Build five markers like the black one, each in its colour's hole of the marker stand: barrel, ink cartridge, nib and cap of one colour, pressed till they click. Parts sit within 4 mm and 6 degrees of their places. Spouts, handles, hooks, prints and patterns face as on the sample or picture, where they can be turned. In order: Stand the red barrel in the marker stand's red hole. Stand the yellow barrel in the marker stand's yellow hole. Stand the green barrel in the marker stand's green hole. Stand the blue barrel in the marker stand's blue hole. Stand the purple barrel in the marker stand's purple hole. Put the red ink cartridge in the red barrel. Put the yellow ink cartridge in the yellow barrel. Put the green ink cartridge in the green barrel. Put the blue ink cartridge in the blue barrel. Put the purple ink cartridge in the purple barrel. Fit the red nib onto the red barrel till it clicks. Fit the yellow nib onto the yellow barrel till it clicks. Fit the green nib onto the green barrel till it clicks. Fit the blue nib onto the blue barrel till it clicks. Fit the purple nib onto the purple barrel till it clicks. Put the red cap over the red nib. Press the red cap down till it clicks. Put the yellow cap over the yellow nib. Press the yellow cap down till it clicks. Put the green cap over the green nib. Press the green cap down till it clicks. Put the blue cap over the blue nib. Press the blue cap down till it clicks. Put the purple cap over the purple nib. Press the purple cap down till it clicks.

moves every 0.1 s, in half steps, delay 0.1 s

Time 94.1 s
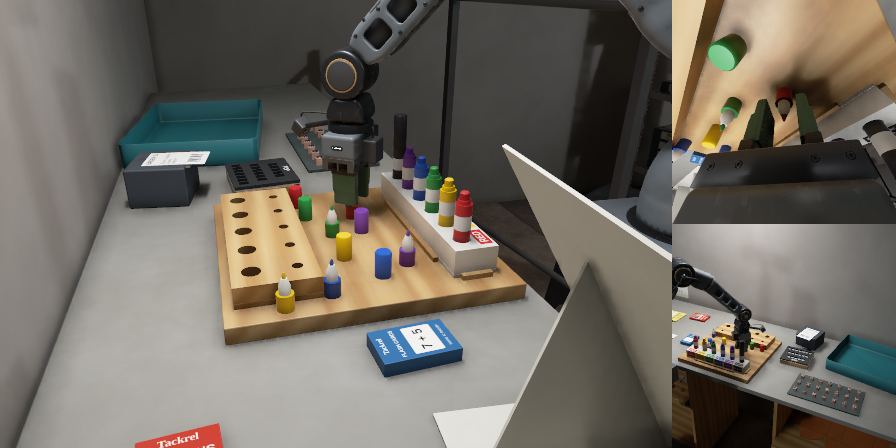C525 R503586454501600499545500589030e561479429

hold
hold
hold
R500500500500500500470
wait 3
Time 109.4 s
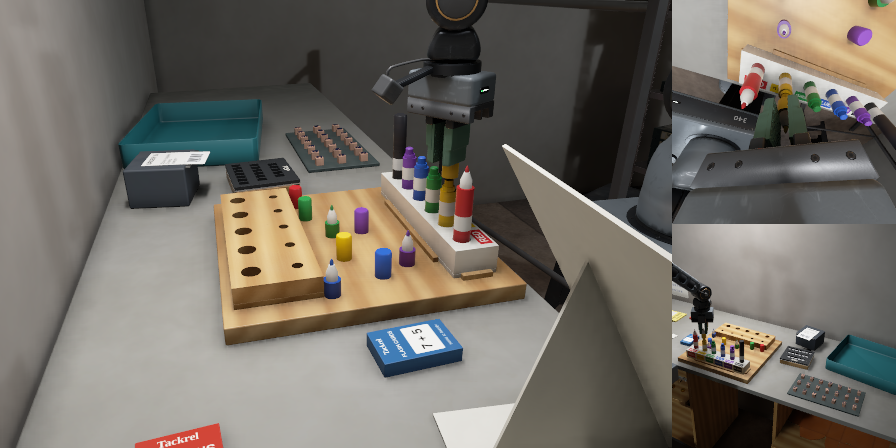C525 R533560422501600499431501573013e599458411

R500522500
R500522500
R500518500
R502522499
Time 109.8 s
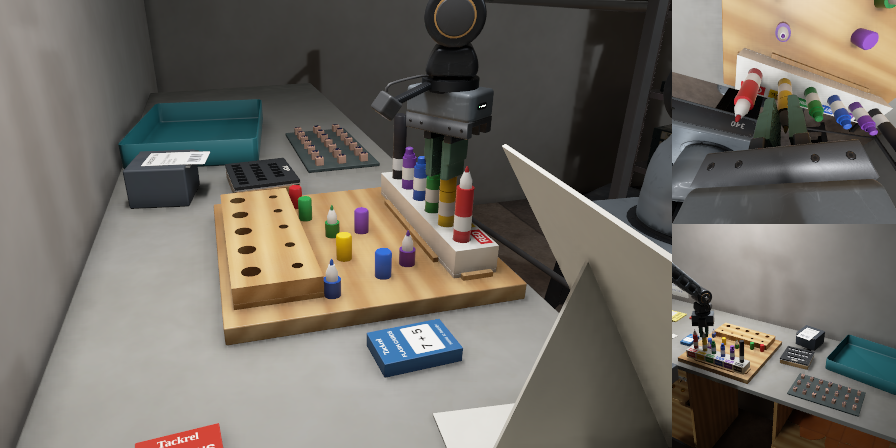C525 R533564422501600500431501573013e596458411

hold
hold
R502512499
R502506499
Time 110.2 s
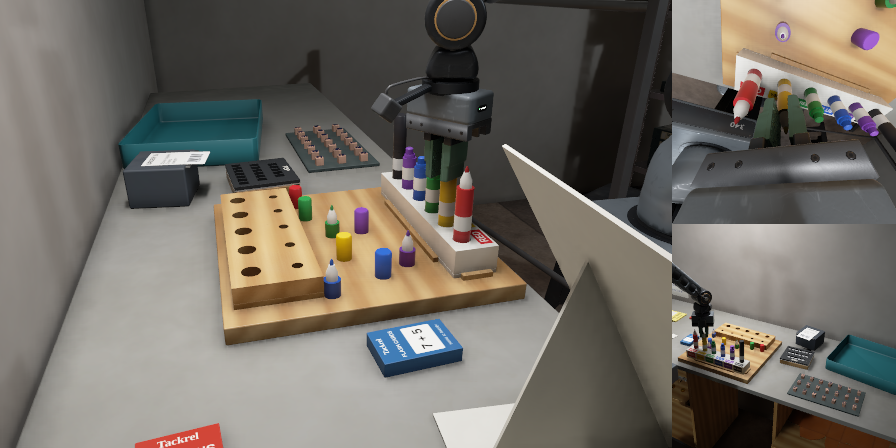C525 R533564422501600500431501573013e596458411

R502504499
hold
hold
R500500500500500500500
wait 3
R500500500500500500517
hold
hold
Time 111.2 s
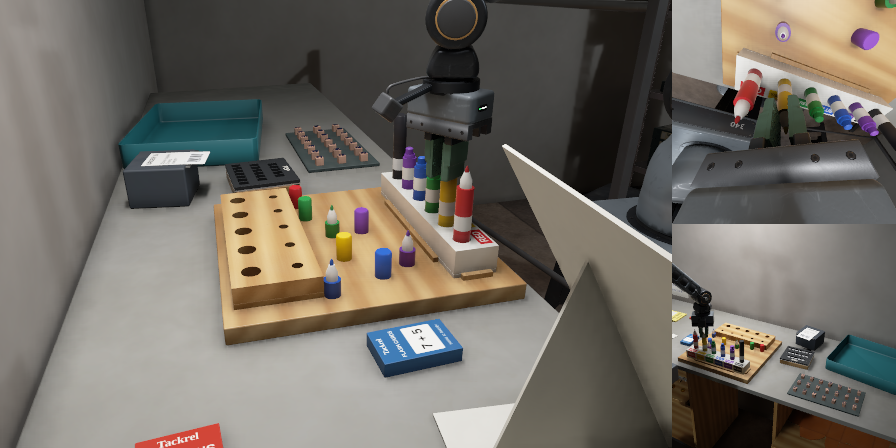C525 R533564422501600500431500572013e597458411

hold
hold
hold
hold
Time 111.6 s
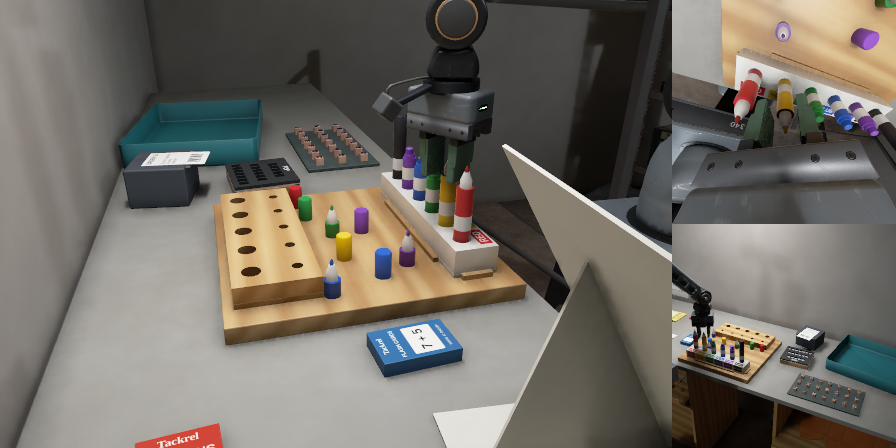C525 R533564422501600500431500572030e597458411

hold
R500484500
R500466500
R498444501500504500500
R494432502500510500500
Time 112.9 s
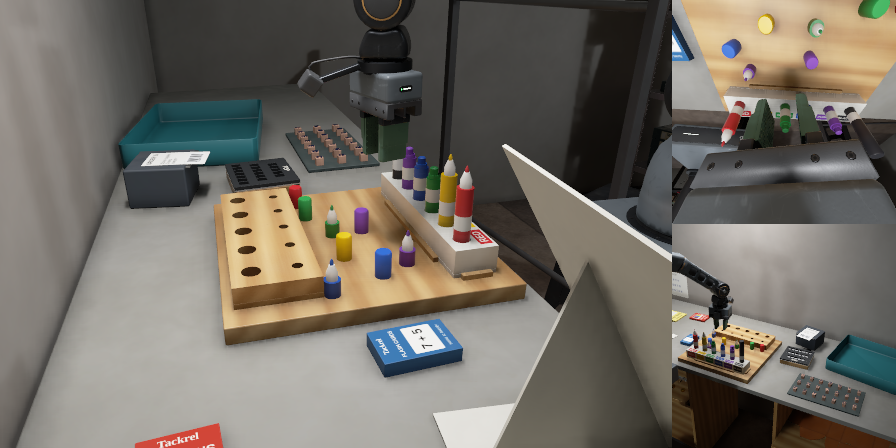C525 R512561431501600500455501589030e580464416

R429560526500526500500
R444554521500522500500
R466544513501516502500
R485532505501510502500
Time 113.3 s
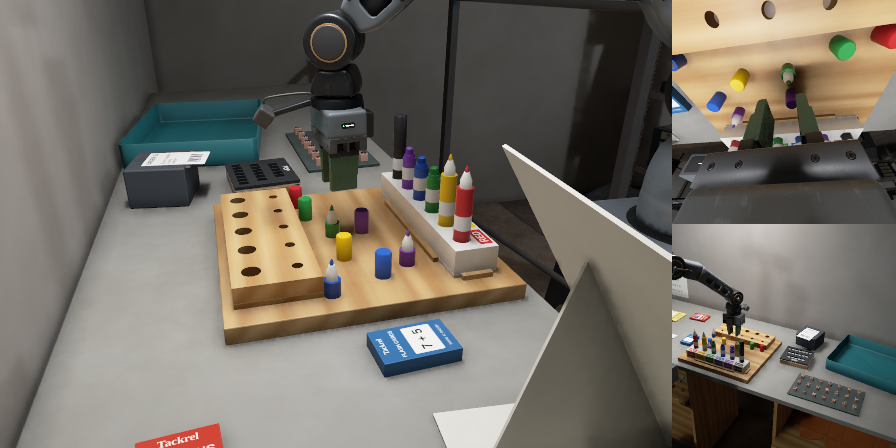C525 R497573436502600500472501596030e564474420

R496518501501506502500
R500506500
hold
hold
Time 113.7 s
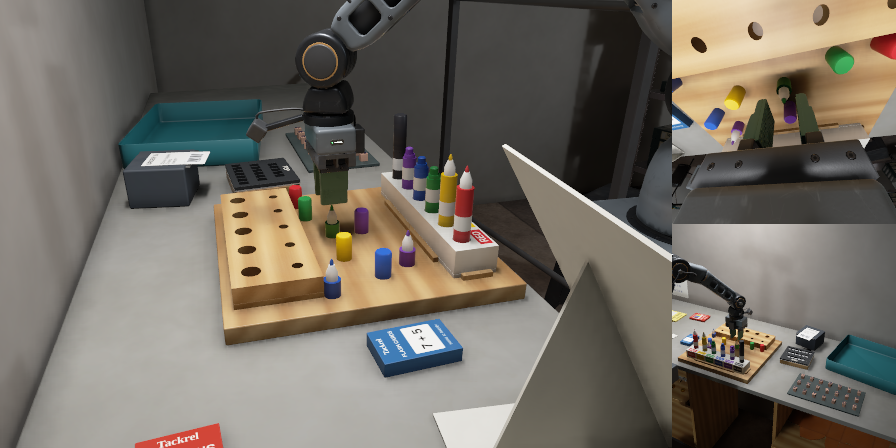C525 R495577437501600500477500597030e561476421

R500512500
R500526500
R500536500
R500538500
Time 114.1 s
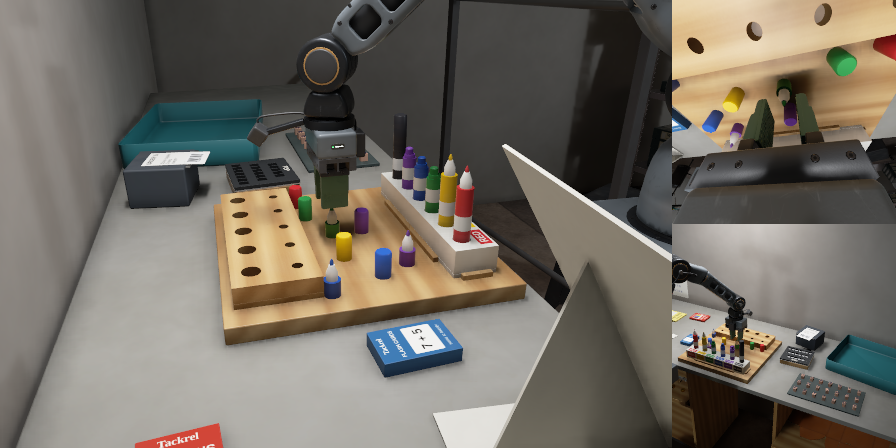C525 R495580437501600500477500597030e560477421

R500532500
R500524500
hold
hold
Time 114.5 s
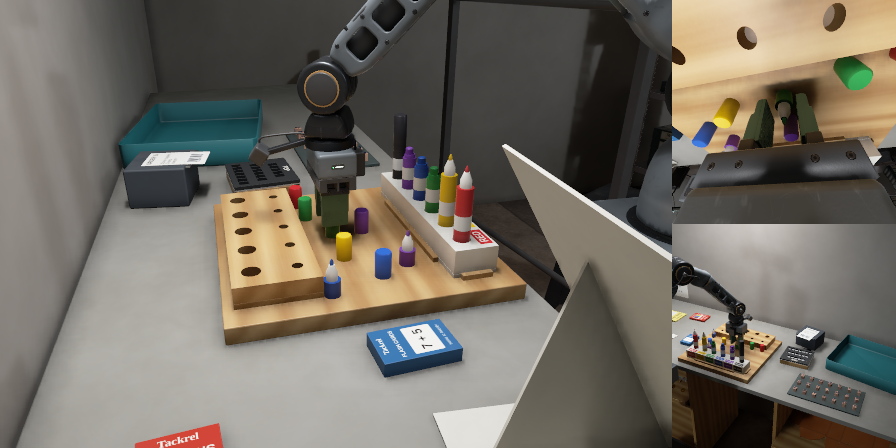C525 R495586437501600500477500597030e557480422

R500500500
hold
R500500500500500500470
hold
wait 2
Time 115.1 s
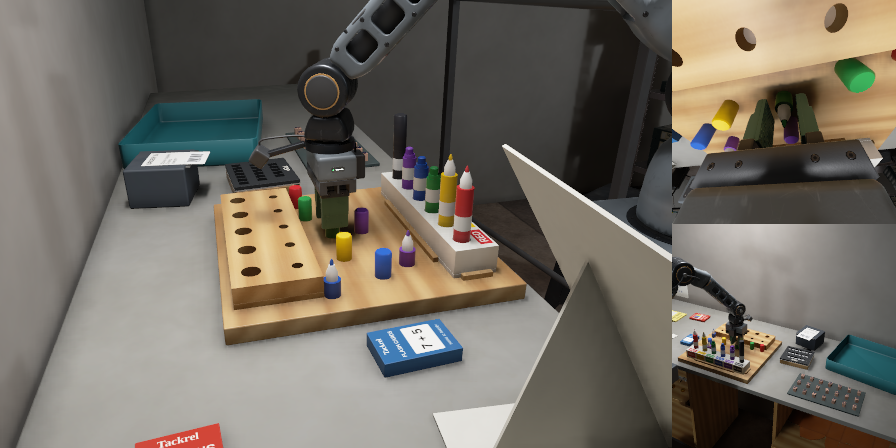C525 R495587437501600500477500597030e557480422

hold
hold
hold
hold
R503484501
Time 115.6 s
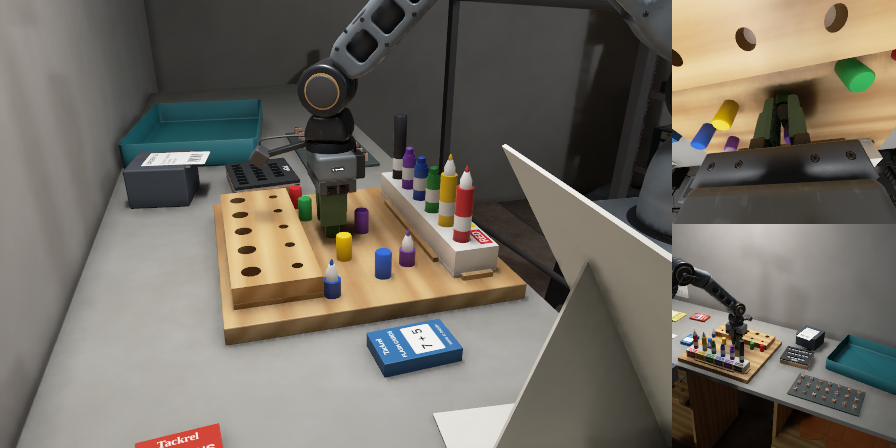C525 R495587437501600500477500597013e557480422

R506466500
R521442499
R535428499
R555424501
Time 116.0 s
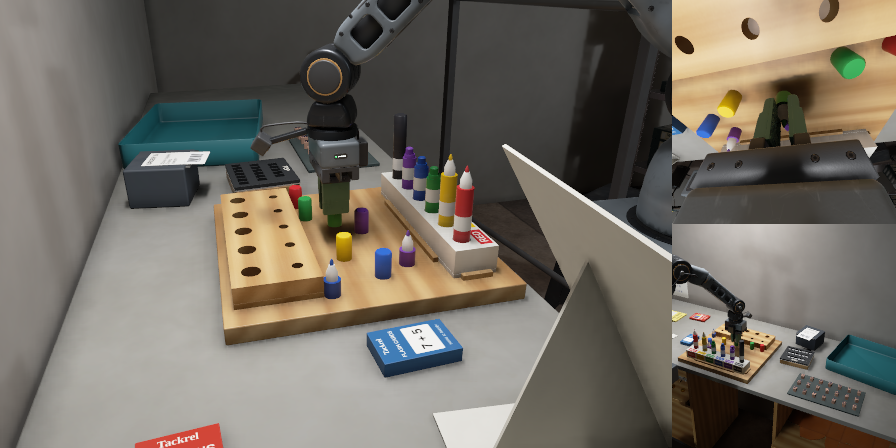C525 R497580437500600500477500597013e561477421

R570428500
R580434499
R584440499
R586444499
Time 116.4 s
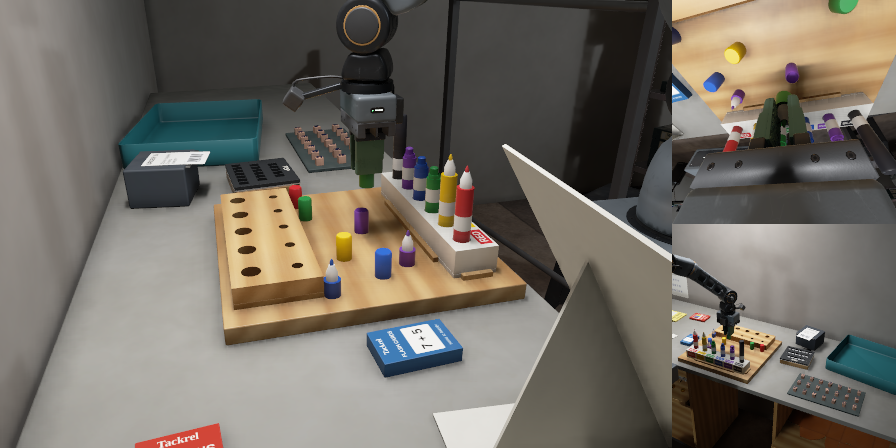C525 R510565437500600500477500597013e577466418

R584448499
R573458499
R561472501
R538492500
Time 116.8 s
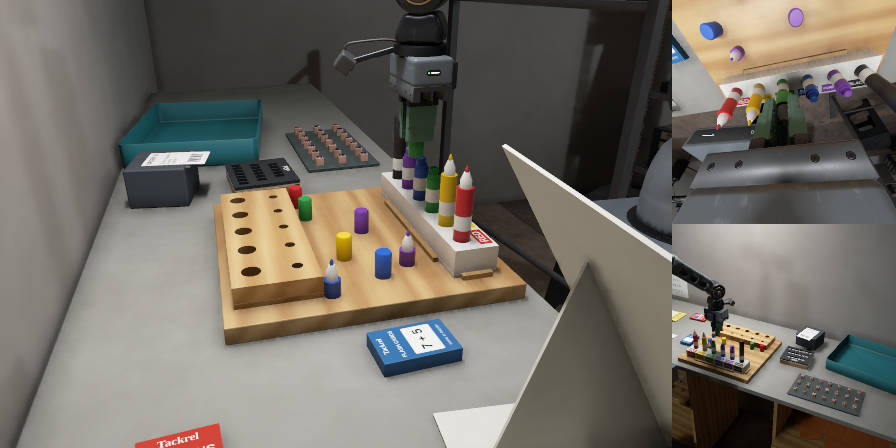C525 R527555436500600500477500597013e595459414

R519510500
hold
R500506500
hold
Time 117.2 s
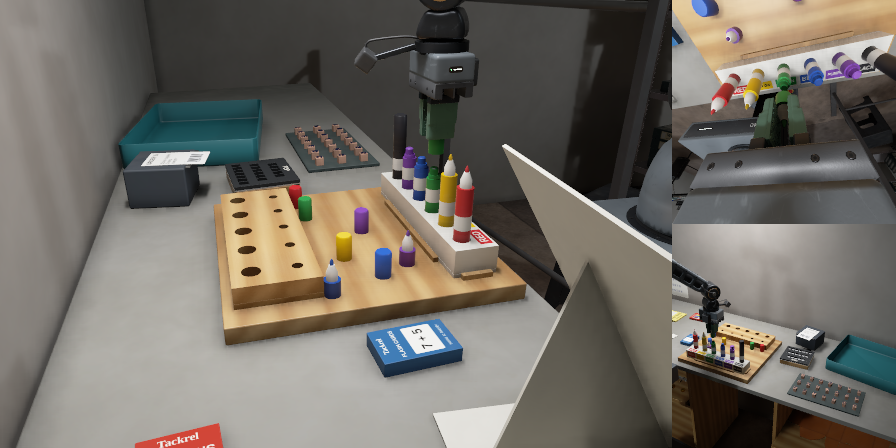C525 R532555436501600500477500597013e599458413

hold
R500500500
hold
R500502500
R500508500
R500518500
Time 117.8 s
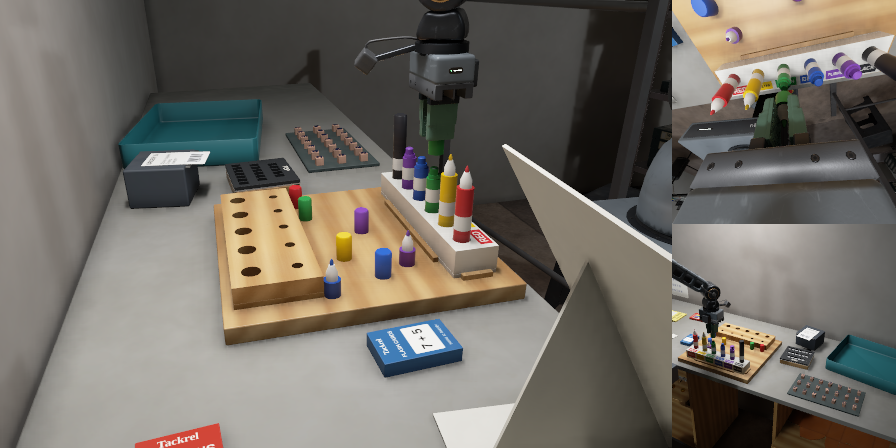C525 R532555436501600500477500597013e599458413

R500526500
R500532500
R500530500
R500526500
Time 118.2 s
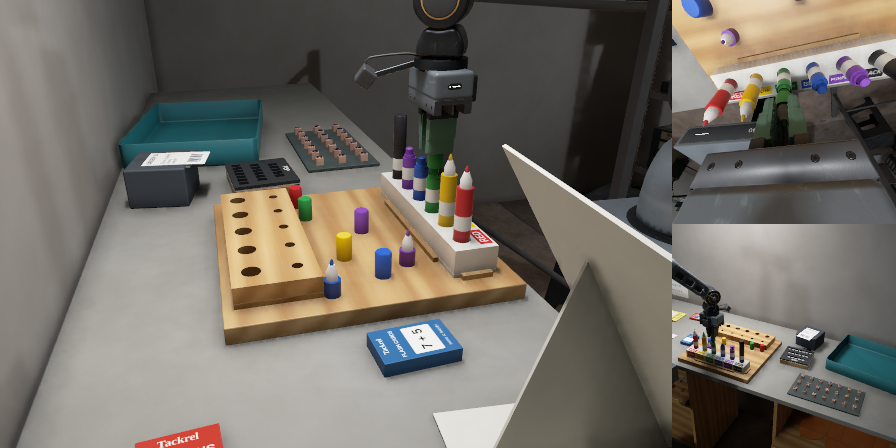C525 R532561436501600500477500597013e596459414

R500522500
R500522500
R500518500
R500522500
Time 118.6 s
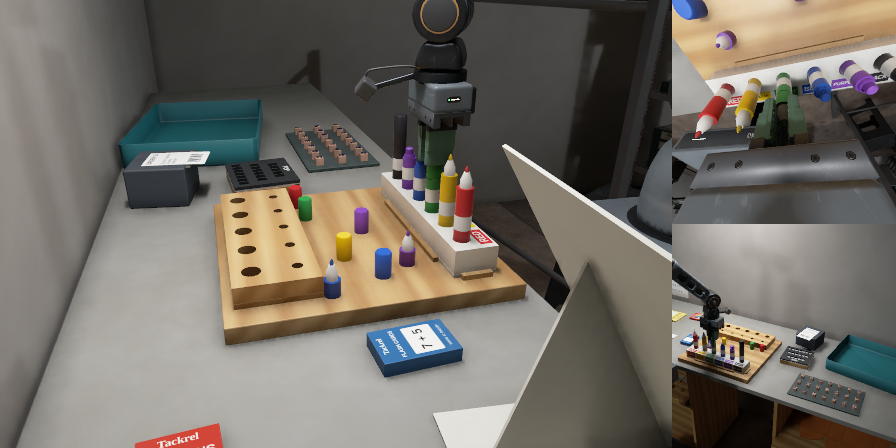C525 R532564436500600500477500597013e594459415

hold
R502518499
R504512499
R504506499
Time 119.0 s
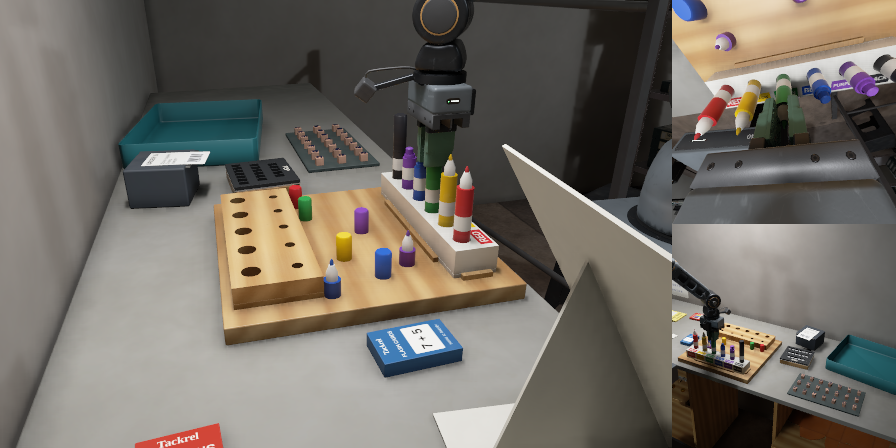C525 R532564436500600500477500597013e593459415

R502504499
hold
hold
R500500500500500500500
hold
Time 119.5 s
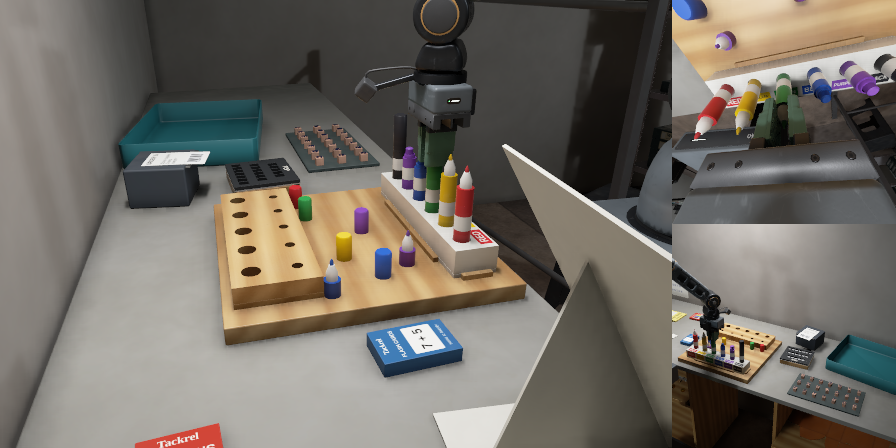C525 R532564436500600500477500597013e594459415

hold
hold
R500500500500500500517
hold
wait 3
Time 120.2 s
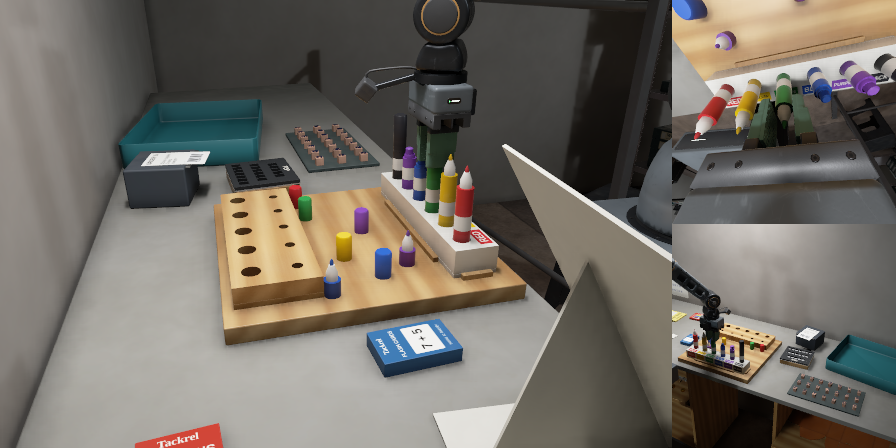C525 R532564436500600500477500597027e594459415

hold
hold
hold
R500482500499500498500
R499462498
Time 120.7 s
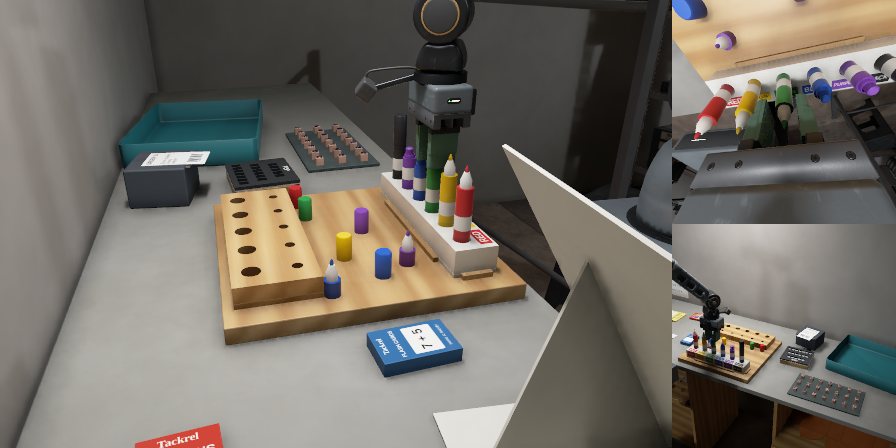C525 R532564436500600500477500597030e594459415

R492440490
R481432475
R461450452
R443484430
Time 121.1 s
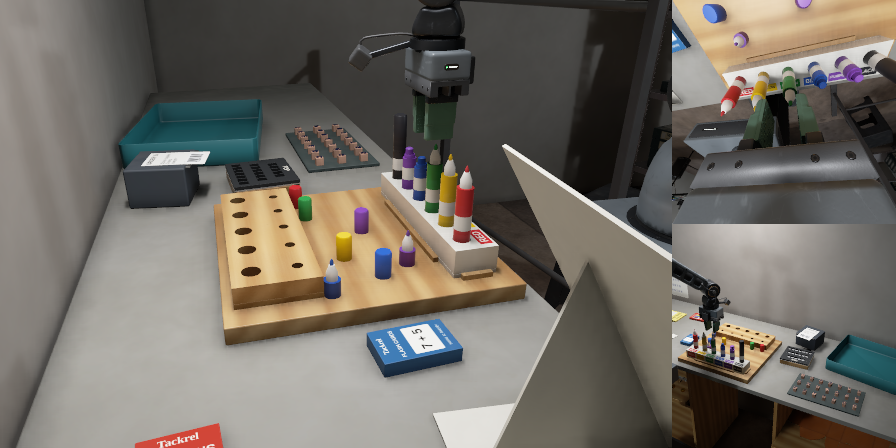C525 R530552433501600500477500597030e599458413

R434520421
R433540419
R436552422
R436558422
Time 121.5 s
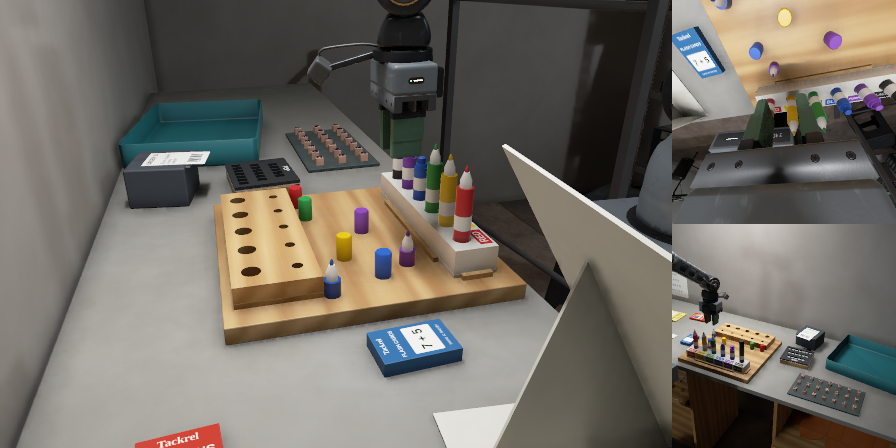C525 R516556417501600500477500597030e589460411

R437562424
R439564425
R447562435
R457558447
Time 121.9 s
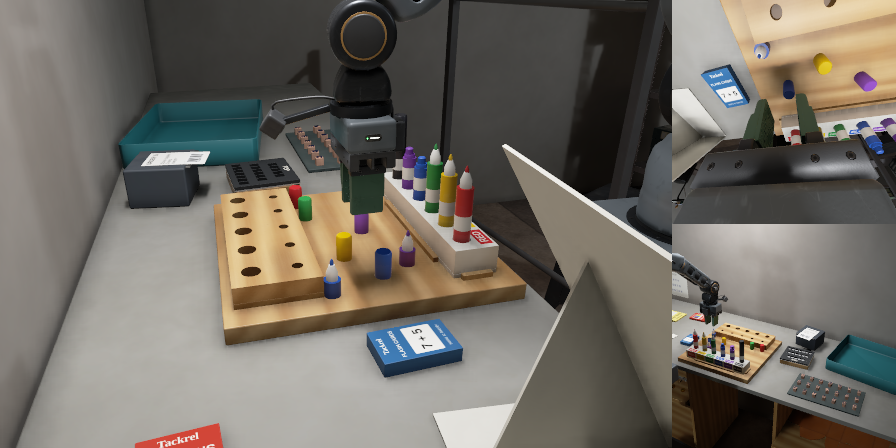C525 R504568402501600500477500597030e573467407

R472546467
R486534484
R497518497
R500508500
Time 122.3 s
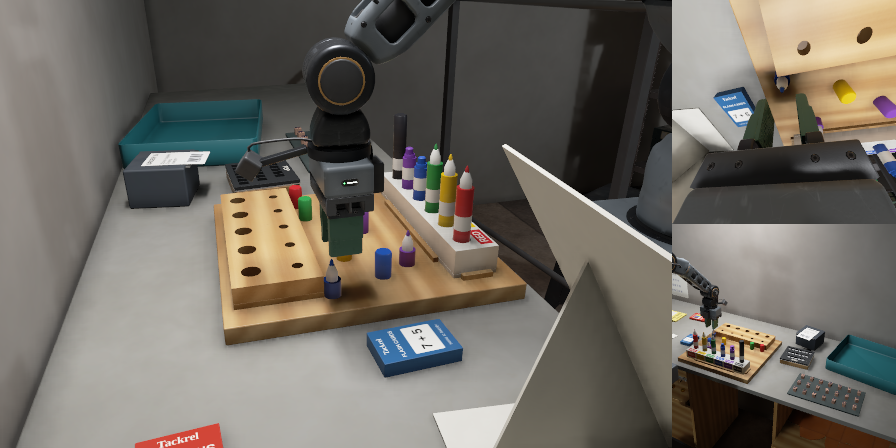C525 R499577396501600500477500597030e564473403

hold
hold
R500512500
R501524502
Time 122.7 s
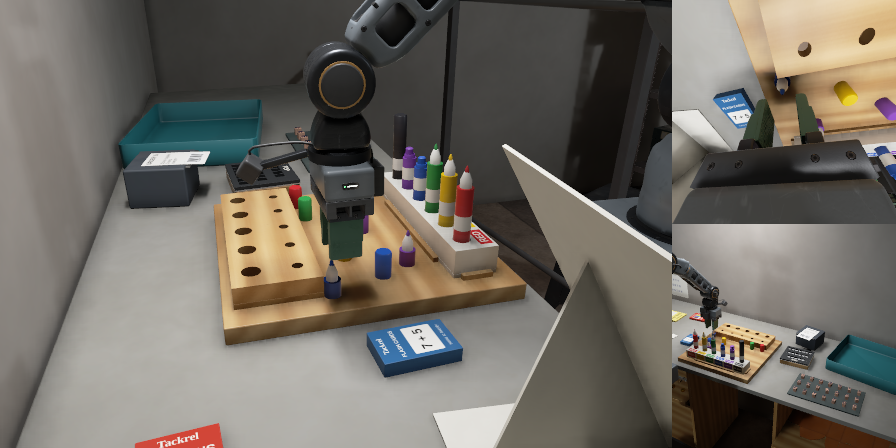C525 R499577396501600500477500597030e564473403

R501536502
R500540500
R500534500
R500524500
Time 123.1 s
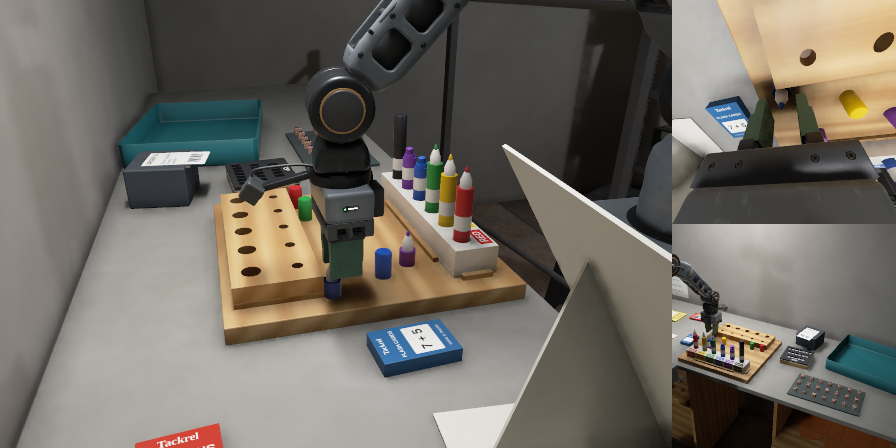C525 R499585396501600500477500597030e560477403

hold
hold
hold
R500500500500500500470
hold
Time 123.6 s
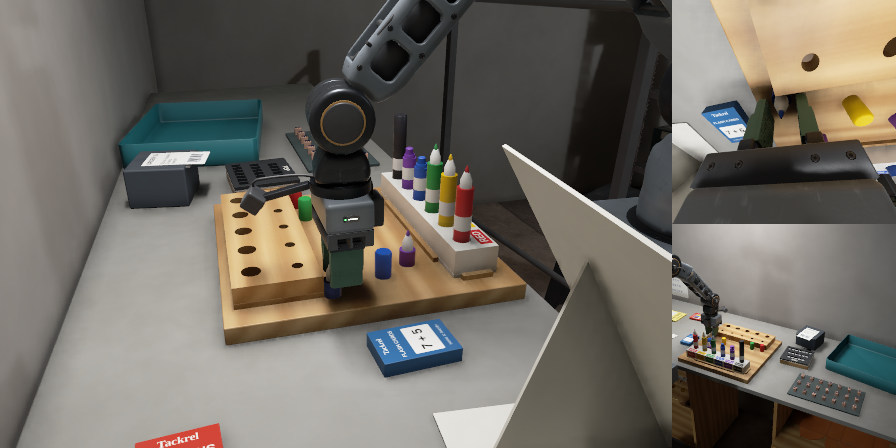C525 R499587396501600500477500597030e559477403

hold
hold
hold
hold
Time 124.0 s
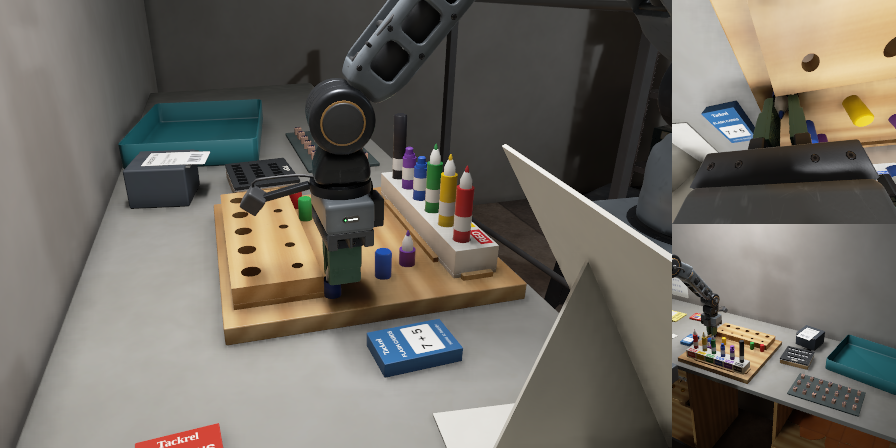C525 R499587396501600500477500597013e559477403

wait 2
R504484505
R508468512
R521454533
R533450554
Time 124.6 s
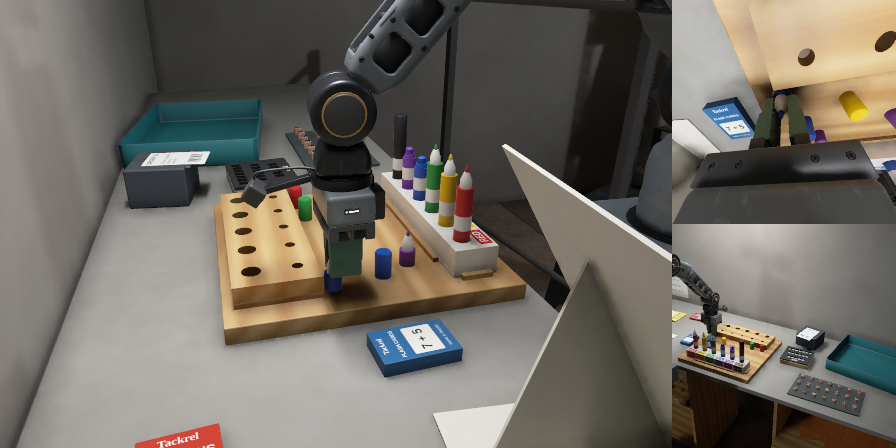C525 R500584397501600500477500597013e561476403

R543446572
R549448577
R549450578
R549450578
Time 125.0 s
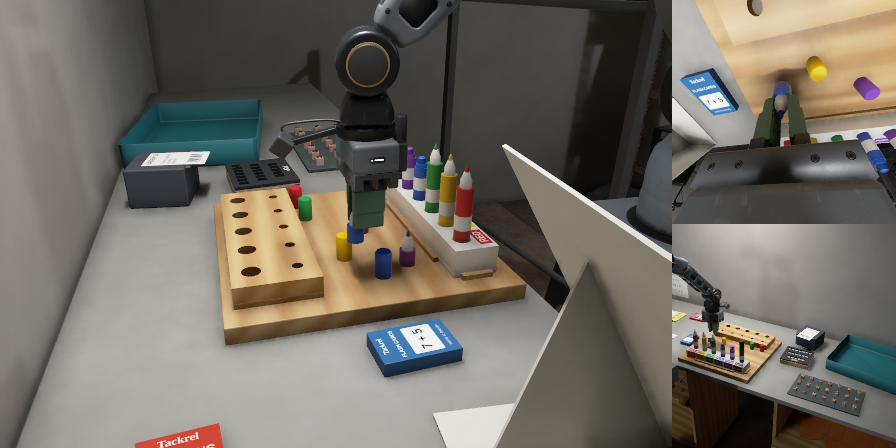C525 R508573410501600500477500597013e572468409

R549448578
R549448578
R549448578
R547450579
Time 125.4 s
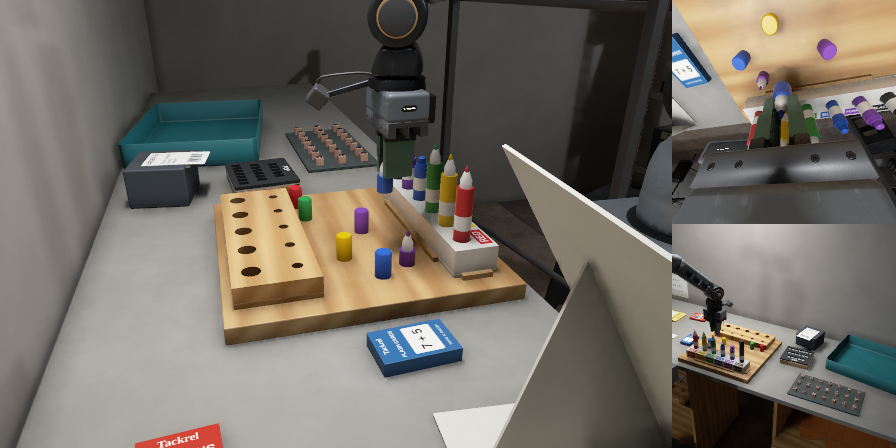C525 R519561428500600499477501597013e588461414

R549450578
R547456577
R541476566
R532500553
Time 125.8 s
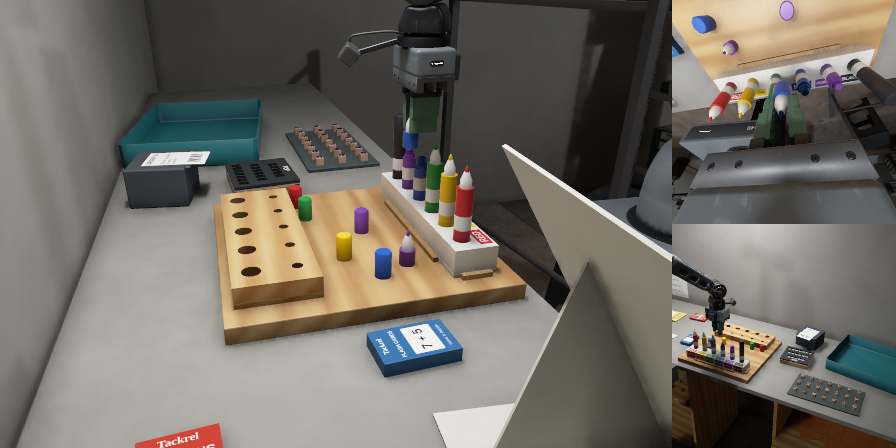C525 R528552442500600499477501597013e596459415

R518516530
R506522513
R501516502
hold
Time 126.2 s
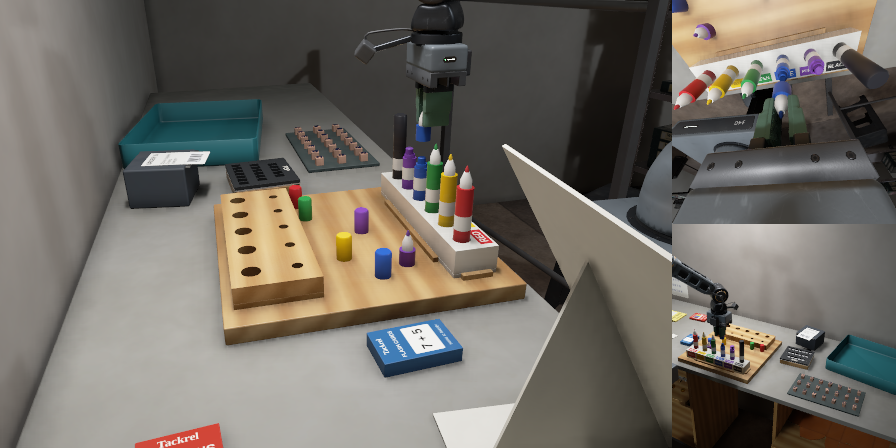C525 R533554449501600499477501597013e597459416

R500500500
hold
hold
hold
R500508500
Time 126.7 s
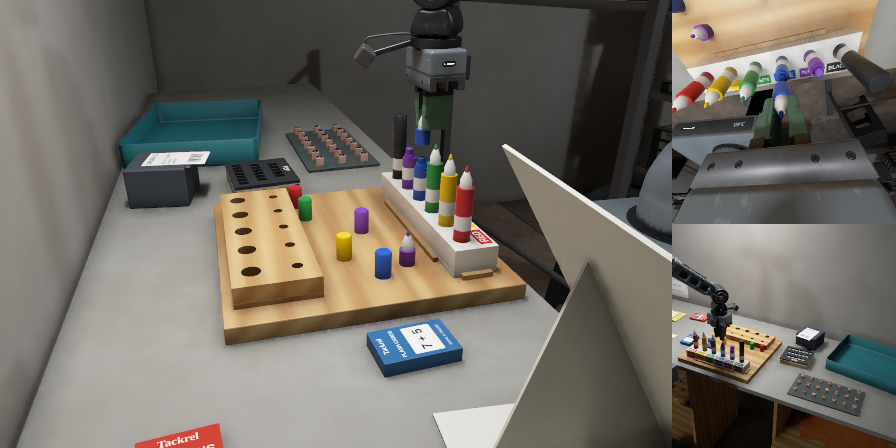C525 R533555449501600500477501597013e596459417

R500518500
R500528500
R500532500
R500530500
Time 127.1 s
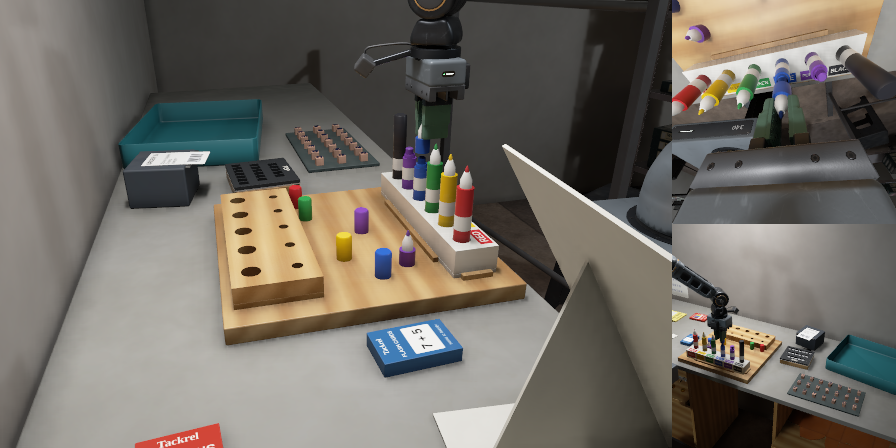C525 R533559449501600500477501597013e594459417

R500526500
R500522500
R500522500
R500518500
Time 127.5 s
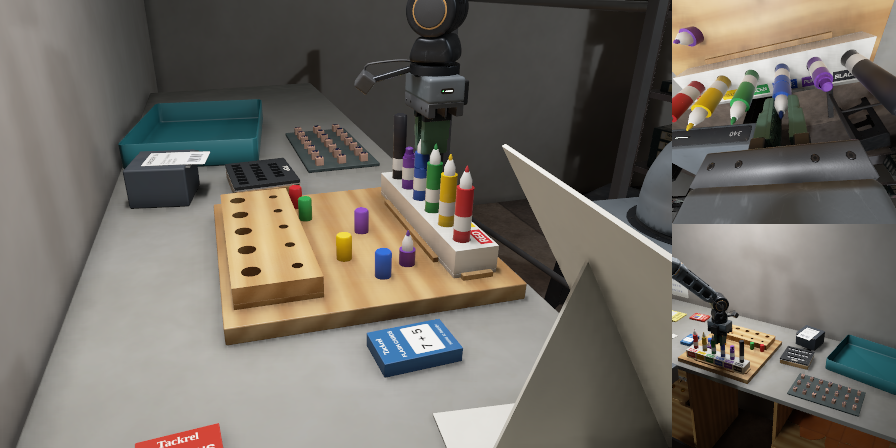C525 R533564449500600500477500597013e591460419

R502522499
hold
R502518499
R502512499
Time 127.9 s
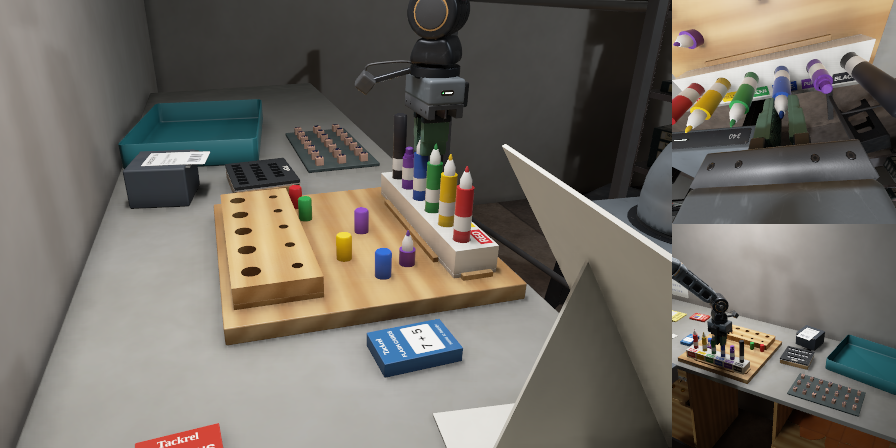C525 R533564449499600500477500597013e591460419

R502506499
R502504499
hold
hold
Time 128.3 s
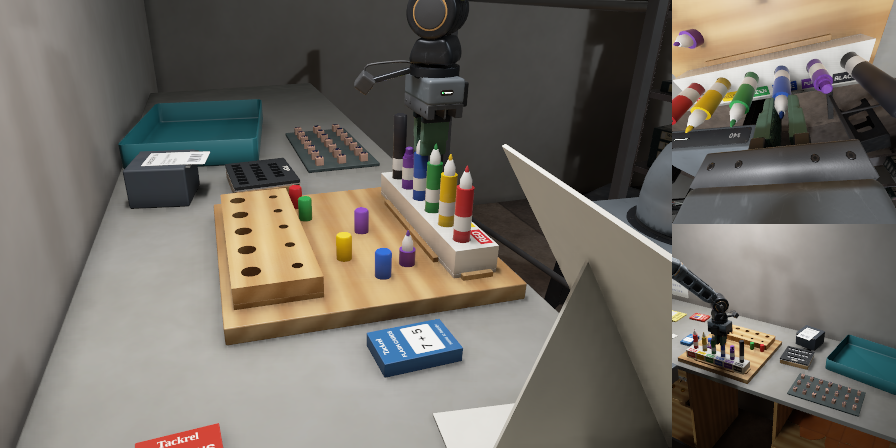C525 R532564449500600500477500597013e591460419

hold
R500500500500500500500
hold
hold
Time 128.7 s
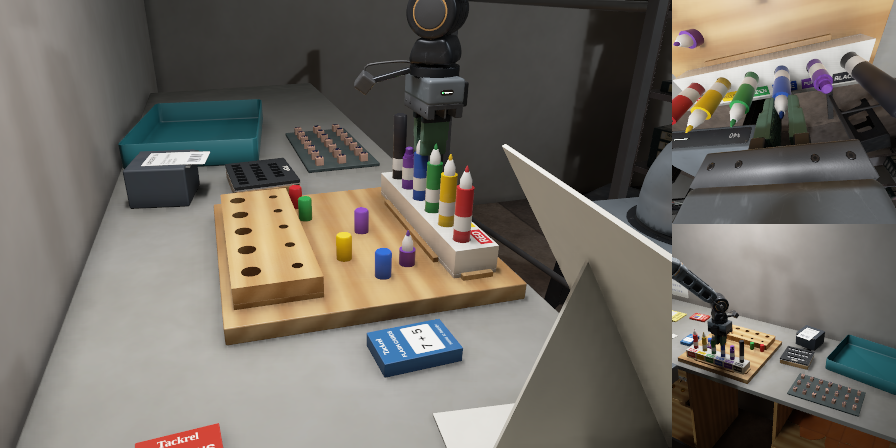C525 R532564449500600500477500597013e591460419

hold
R500500500500500500517
hold
hold
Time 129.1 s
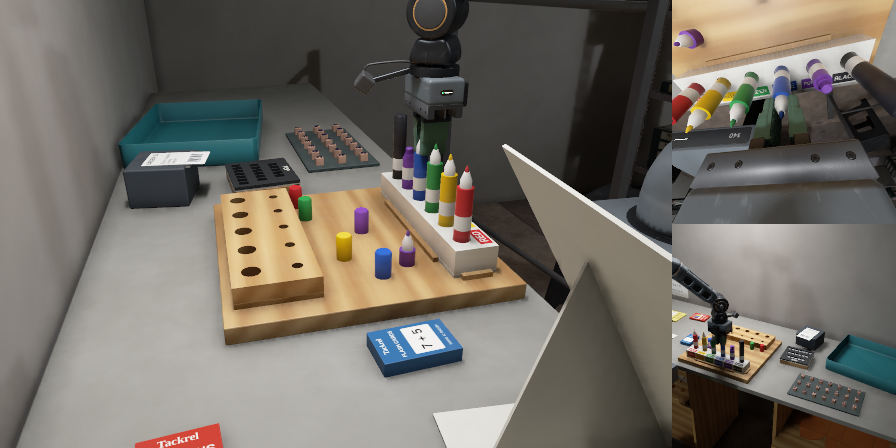C525 R532564449500600500477500597013e591460419

hold
hold
hold
hold
